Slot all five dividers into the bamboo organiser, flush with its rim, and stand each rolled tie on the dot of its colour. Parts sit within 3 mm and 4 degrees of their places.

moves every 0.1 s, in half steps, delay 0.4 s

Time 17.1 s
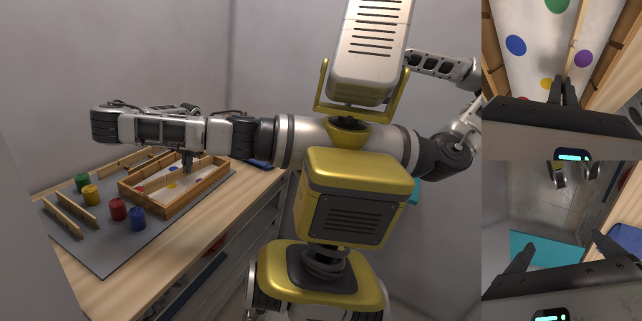C531 R601576441500600500400500510110e667533415 L458632446495600493583500445006e428564386

L508496510498500500500
L506502509
hold
hold
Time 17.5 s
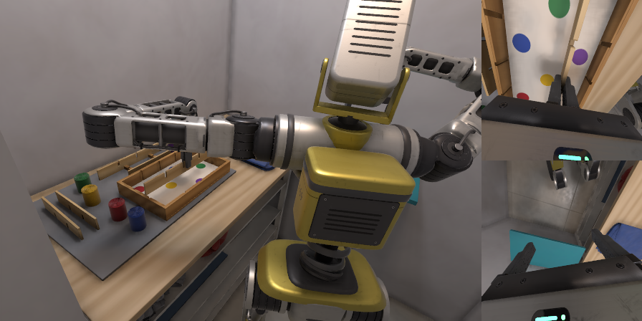C531 R601576441500600500400500510110e667533415 L458626446500600499585500448006e428563381

hold
L500510500
L500520500502500502500
L502516500
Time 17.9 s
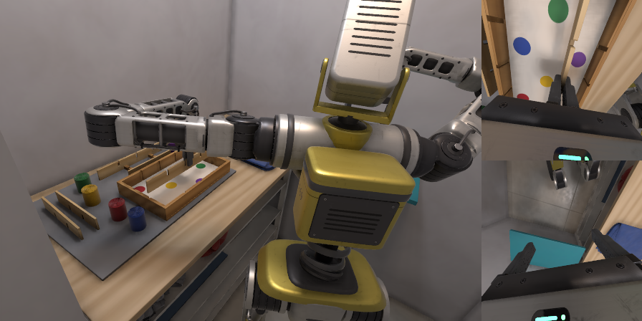C531 R601576441500600500400500510110e667533415 L459626447499600498585500448006e428564384

L504508499
L505504497
L505504497
L504506501
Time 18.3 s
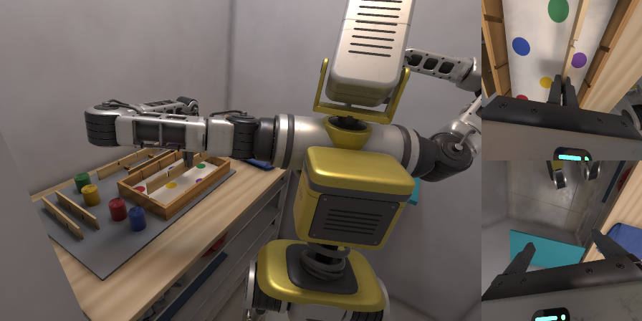C531 R601576441500600500400500510110e667533415 L459629447499600499585501448006e428564384

L503506503500500498500
L501506506
L499506504503500497500
L497504503
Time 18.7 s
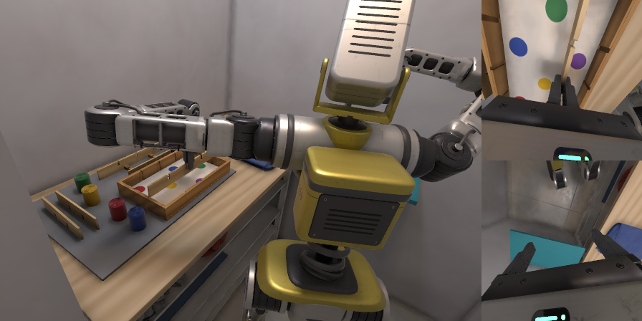C531 R601576441500600500400500510110e667533415 L460630447498600499586501448006e428564384

L495504503
L496508501504500499500
L500508498504500499500
L499506496
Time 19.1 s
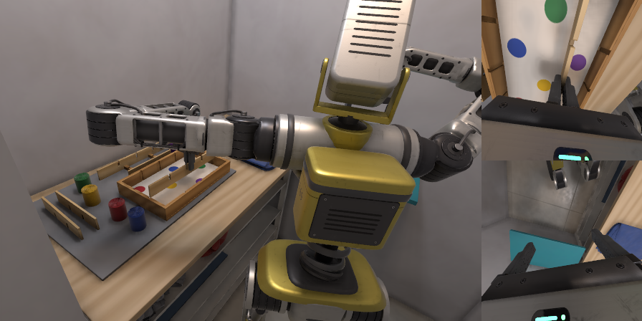C531 R601576441500600500400500510110e667533415 L460631448499600499586500448006e428564385

hold
hold
hold
L500518500
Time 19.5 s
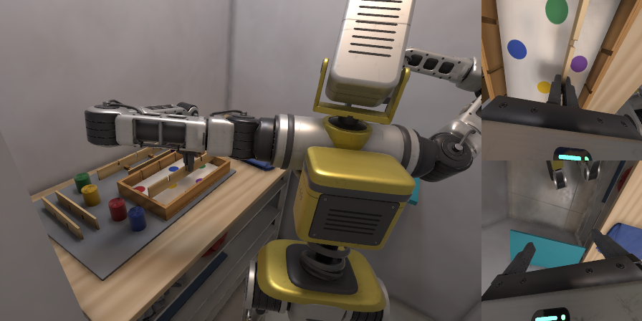C531 R601576441500600500400500510110e667533415 L459632448500600501585500448006e428563383

L500534500
L500538500
L500532500500500500513
L500520500
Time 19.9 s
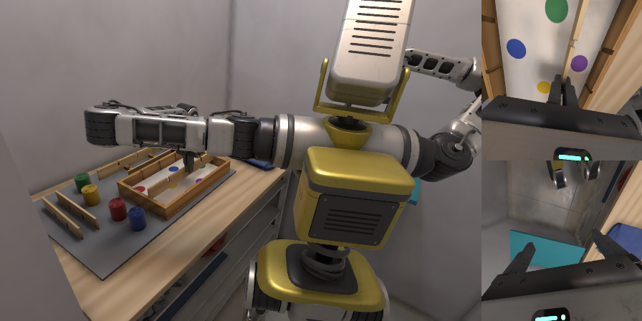C531 R601576441500600500400500510110e667533415 L459634447500600501585501448006e428563383

hold
hold
hold
hold
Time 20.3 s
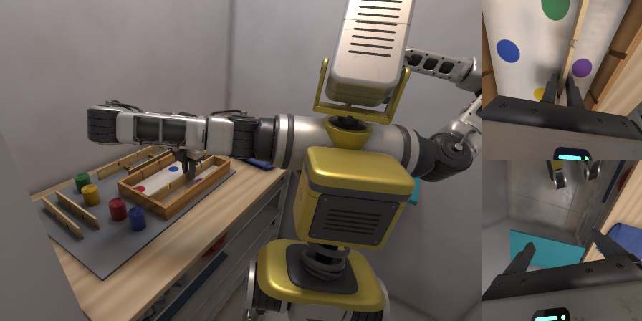C531 R601576441500600500400500510110e667533415 L459641447500600501585500448019e428564385

L500474500
L500444500
L491418506e500504482
L475410516500500500504
L440440536
L408478555498500500500
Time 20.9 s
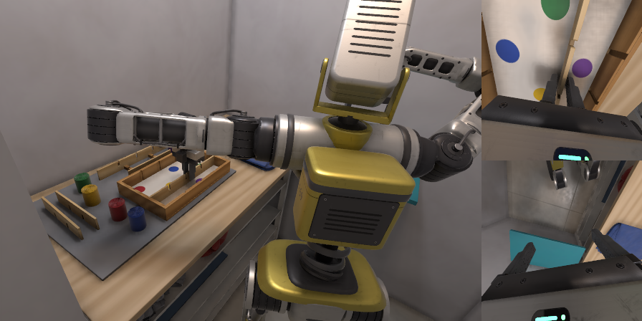C531 R601576442500600500400500510110e667533415 L459637447500600501585500448019e428563384

L391496565
L390500567
L390502565
L390502565
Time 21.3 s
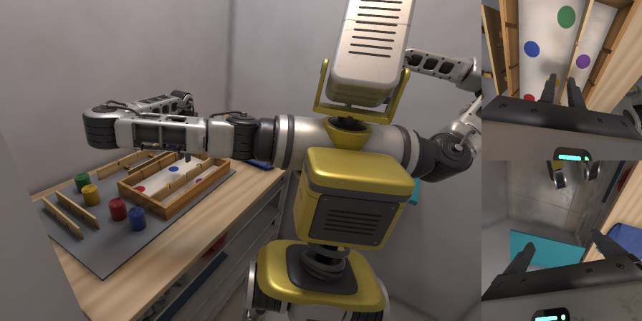C531 R601576441500600500400500510110e667533415 L450622453500600502585500448023e428564385

L395502562
L403502560
L413512552498500502500e522508583
L426526545
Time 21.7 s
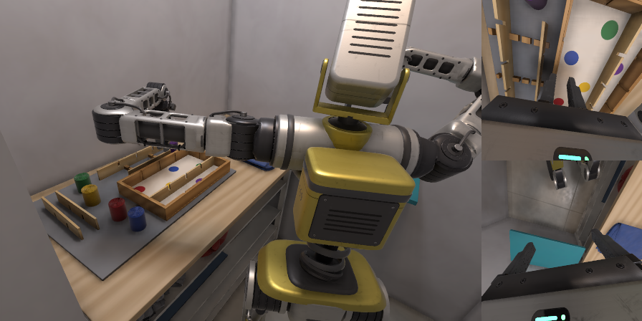C531 R601576441500600500400500510110e667533415 L426622468501600501585499448023e429566397

L450536532501500504500
L476542513
L492532502
hold
